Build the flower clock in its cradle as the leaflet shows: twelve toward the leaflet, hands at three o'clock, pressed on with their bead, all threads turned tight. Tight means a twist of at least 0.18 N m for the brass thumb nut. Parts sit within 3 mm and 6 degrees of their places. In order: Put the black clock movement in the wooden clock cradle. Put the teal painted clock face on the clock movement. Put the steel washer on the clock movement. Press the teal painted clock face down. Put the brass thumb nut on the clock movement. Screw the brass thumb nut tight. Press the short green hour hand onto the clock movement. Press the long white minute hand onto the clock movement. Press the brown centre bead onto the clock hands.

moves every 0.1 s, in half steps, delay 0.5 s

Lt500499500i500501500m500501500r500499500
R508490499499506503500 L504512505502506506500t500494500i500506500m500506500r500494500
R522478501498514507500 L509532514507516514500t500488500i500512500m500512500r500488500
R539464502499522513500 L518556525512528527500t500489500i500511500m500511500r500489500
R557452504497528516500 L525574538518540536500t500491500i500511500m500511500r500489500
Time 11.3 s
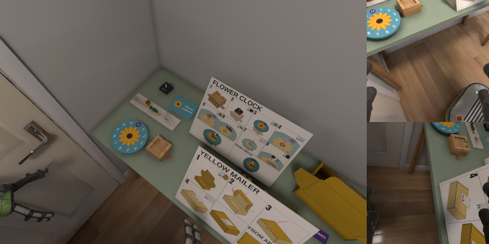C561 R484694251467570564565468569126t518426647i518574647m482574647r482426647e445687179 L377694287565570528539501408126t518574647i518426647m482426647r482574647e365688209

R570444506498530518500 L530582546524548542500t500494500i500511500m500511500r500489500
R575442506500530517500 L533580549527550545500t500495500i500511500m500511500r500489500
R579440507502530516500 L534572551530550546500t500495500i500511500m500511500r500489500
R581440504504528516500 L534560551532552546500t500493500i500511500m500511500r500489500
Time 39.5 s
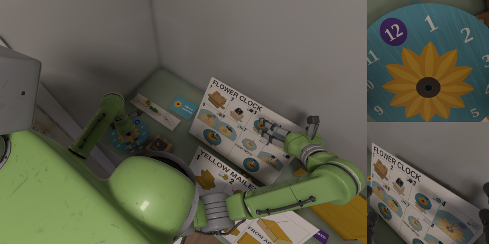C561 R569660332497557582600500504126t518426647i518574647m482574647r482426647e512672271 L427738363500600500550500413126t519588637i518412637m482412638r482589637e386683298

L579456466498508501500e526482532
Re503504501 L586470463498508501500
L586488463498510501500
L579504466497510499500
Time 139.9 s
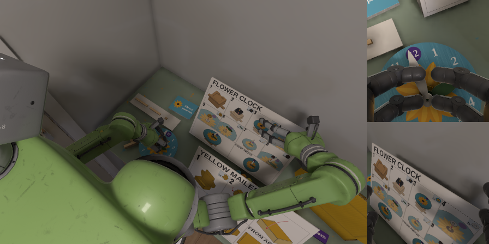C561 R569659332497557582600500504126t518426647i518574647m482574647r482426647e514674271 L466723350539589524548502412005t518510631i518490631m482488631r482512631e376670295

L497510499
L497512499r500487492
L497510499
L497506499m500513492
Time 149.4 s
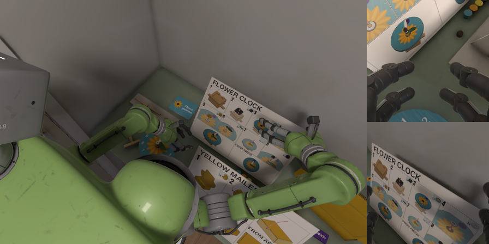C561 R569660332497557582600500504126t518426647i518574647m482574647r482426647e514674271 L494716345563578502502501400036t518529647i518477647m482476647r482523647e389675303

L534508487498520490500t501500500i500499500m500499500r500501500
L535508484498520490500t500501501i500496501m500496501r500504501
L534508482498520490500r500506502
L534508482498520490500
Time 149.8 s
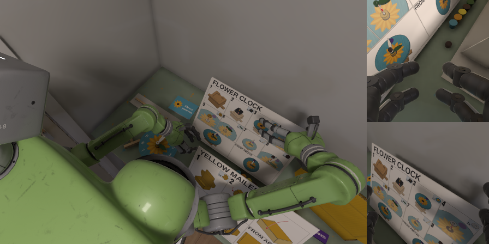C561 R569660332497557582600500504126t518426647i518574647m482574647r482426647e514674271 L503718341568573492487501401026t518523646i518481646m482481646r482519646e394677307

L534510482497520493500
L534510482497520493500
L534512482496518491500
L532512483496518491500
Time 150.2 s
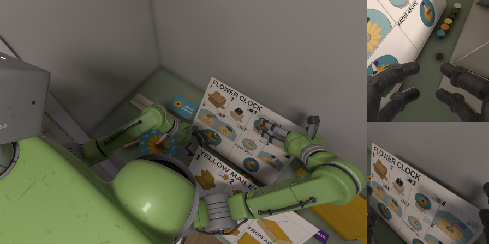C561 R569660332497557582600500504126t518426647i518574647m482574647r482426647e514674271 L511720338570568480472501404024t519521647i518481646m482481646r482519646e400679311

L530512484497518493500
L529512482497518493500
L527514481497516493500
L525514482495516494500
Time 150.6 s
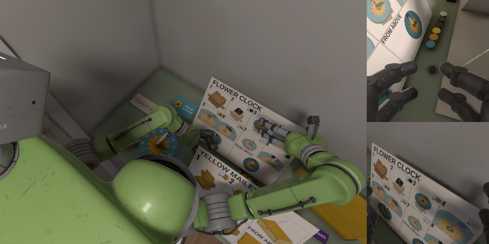C561 R569660332497557582600500504126t518426647i518574647m482574647r482426647e514674271 L519722334570563468458500409025t518521647i518480646m482480646r482520646e408680315

L521514484496514495500
L518512487497512495500
L517512488498510496500
L515510489498508496500
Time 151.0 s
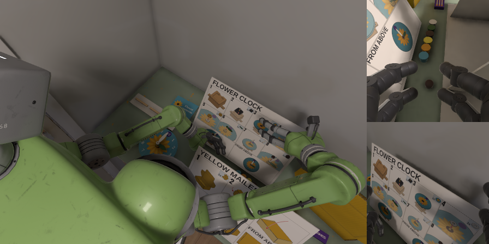C561 R569660332497557582600500504126t518426647i518574647m482574647r482426647e514674271 L526725330569559457447500415025t518521647i518480646m482480646r482520646e416679319

L510512489498508496500
L507512492
L504510494499504498500
L502508495
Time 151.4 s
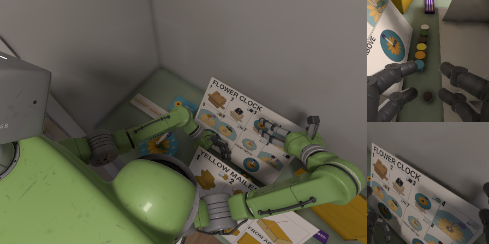C561 R569660332497557582600500504126t518426647i518574647m482574647r482426647e514674271 L530729327566555449439500421025t518521647i518480646m482480646r482520646e422679322

L501508497
hold
Le500524500
hold
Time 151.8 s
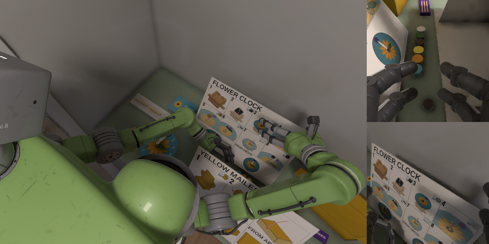C561 R569660332497557582600500504126t518426647i518574647m482574647r482426647e513674271 L533731325565554446436500423025t518521647i518480646m482480646r482520646e425678323

Le500520500
Le500518500
Le500518500
L497500499
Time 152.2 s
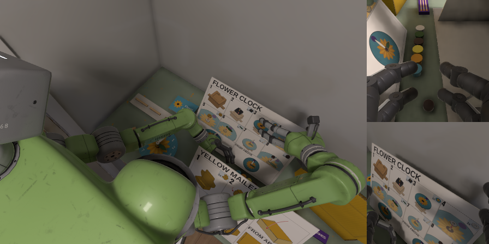C561 R569660332497557582600500504126t518426647i518574647m482574647r482426647e513674271 L533732325564553445435500424025t518521647i518480646m482480646r482520646e427679324

L495510498500504500500
L491524500498506501500
L491534500
L496536500500502500500
L497530499
L497522499
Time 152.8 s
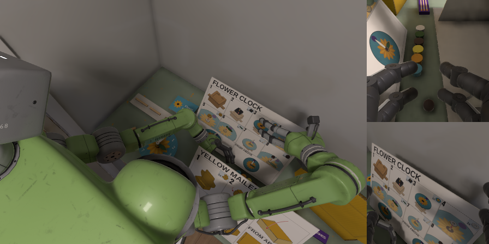C561 R569660332497557582600500504126t518426647i518574647m482574647r482426647e514674271 L533733325564553445434500425025t518521647i518480646m482480646r482520646e427679324

L496512500
hold
hold
hold
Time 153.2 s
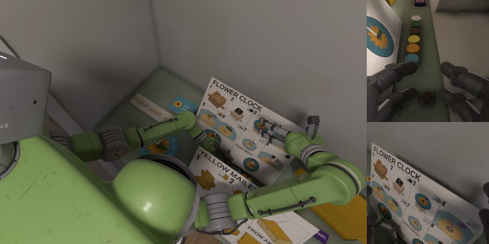C561 R569660332497557582600500504126t518426647i518574647m482574647r482426647e514674271 L532740325562553443433499426025t518521647i518480646m482480646r482520646e429679326

L499498498500498500500t500495500i500504500m500504500r500495500
hold
Lt500495500i500504500m500504500r500495500
Lt500496500i500504500m500505500r500496500
Lt500499500i500501500m500501500r500499500
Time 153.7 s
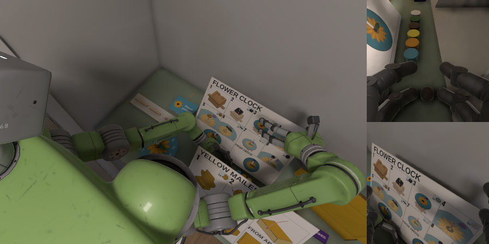C561 R569660332497557582600500504126t518426647i518574647m482574647r482426647e513674271 L532742325562553443433499426025t518521647i518480646m482480646r482520646e430680326

Lt500497499i500505499m500506498r500494498
Lt500495497i500508497m500509496r500490496
hold
L497498499t500495498i500506497m500510496r500489496
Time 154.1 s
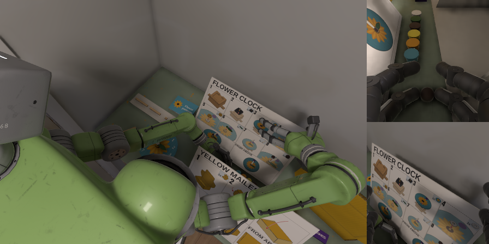C561 R569660332497557582600500504126t518426647i518574647m482574647r482426647e514674271 L532742325563553443433499425015t518515647i518484646m482483647r482516647e430680326

Lt500497500i500503499m500510497
L497496499
L497494499
L497492499
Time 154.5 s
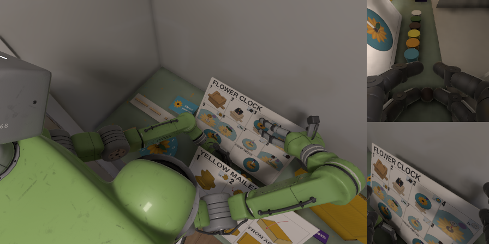C561 R569660332497557582600500504126t518426647i518574647m482574647r482426647e514674271 L532742325563553443433499425007t518512645i518489645m482485646r482515646e430680326

L497490499
L497482499t500505502i500494503m500503500r500498500
L497476499
L497472499m500504500r500497500
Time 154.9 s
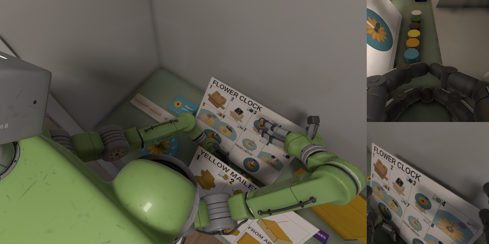C561 R569660332497557582600500504126t518426647i518574647m482574647r482426647e514674271 L532742325563553443433499425000t518508644i518493643m482485646r482514646e430680326

L497474497m500505500r500496500
L497482499m500505499r500495499
Lm500506499r500494499
Lm500506498r500494498
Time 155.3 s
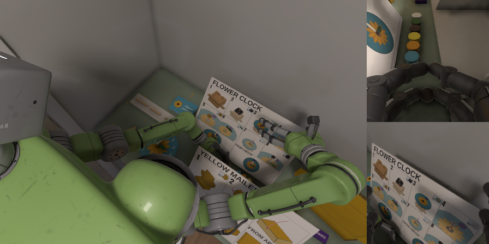C561 R569660332497557582600500504126t518426647i518574647m482574647r482426647e514674271 L532740325563553443433499425004t518510645i518491645m482484647r482515647e428680325

Lr500493498
L496496500m500507497
L486480502r500492497
L472464506m500507497
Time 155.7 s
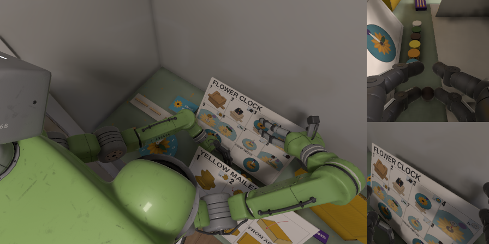C561 R569660332497557582600500504126t518426647i518574647m482574647r482426647e514674271 L532735325563553443433499425009t518512646i518488646m482485648r482516648e427679325

L449452514r500491497
L429450522m500508496r500491496
L415450526499502498500
L408454529m500509497r500491496
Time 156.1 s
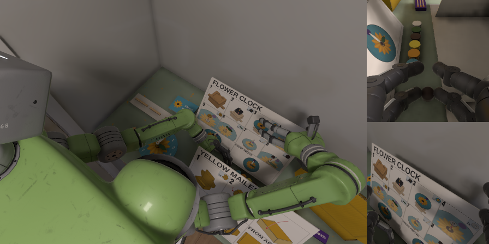C561 R569660332496557582600500504126t518426647i518574647m482574647r482426647e514674271 L531734325563553443433499425009t518512646i518487646m482486648r482515648e426679324

L403460529r500490496
L401464530m500510497
L400466531498504501500
L400470533m500511496r500490496
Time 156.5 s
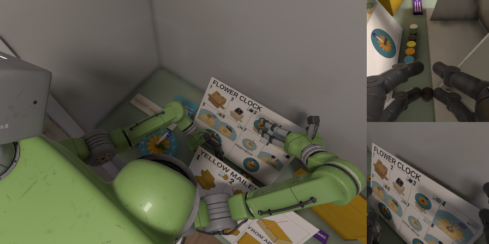C561 R569660332496557582600500504126t518426647i518574647m482574647r482426647e514674271 L518724330563553444434500425009t518512646i518487646m482485647r482515647e415680321

L400476533r500489496
L398480532500504500500
L398486532m500512496
L402494532r500488496
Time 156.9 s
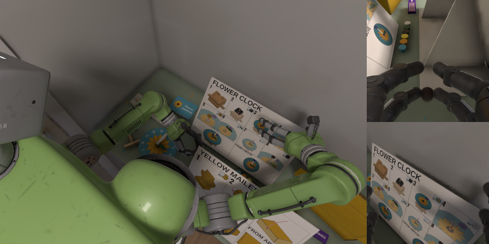C561 R569660332496557582600500504126t518426647i518574647m482574647r482426647e514674271 L499717336563553444434500425009t518512646i518487646m482485647r482514647e405680318

L417510525498504501500
L438526518m500513495
L465534510r500487495
L486534502
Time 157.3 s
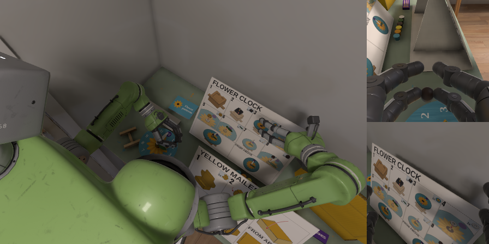C561 R569660332496557582600500504126t518426647i518574647m482574647r482426647e514674271 L478712342563553443433500426009t518512646i518487646m482485647r482514647e397678314

L497520499m500514495
Lr500486495
hold
Lr500485494
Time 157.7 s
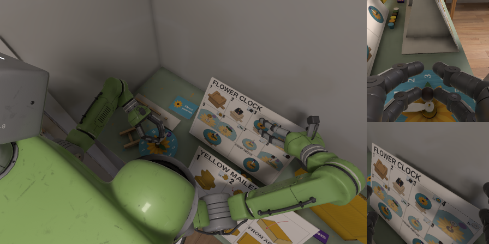C561 R569660332497557582600500504126t518426647i518574647m482574647r482426647e514674271 L463715347562553442432500427009t518512646i518487646m482486647r482515647e394676313

Lm500515494
L497500499
L497502499
L497504497r500484493
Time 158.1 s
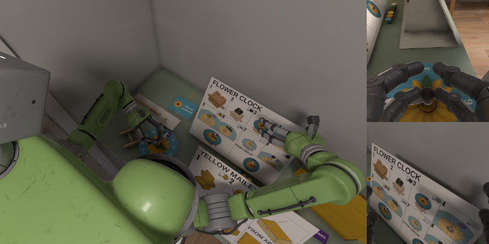C561 R569659332497557582600500504126t518426647i518574647m482574647r482426647e514674271 L462718348561553442431499427009t518512646i518487646m482486647r482515647e394677313

L497504497m500516494
hold
L497500499r500483493
L497500499m500517493
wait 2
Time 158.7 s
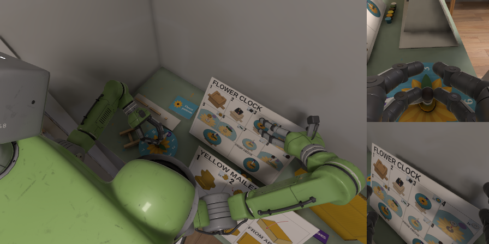C561 R569660332497557582600500504126t518426647i518574647m482574647r482426647e514674271 L462719347561553442431499427009t518512646i518487646m482486647r482514647e394677313

Lr500482493
L497500499
L497502499m500518492r500482492
L497504499
L497506499m500519492
L499506498r500481492
L499506498
L497506499
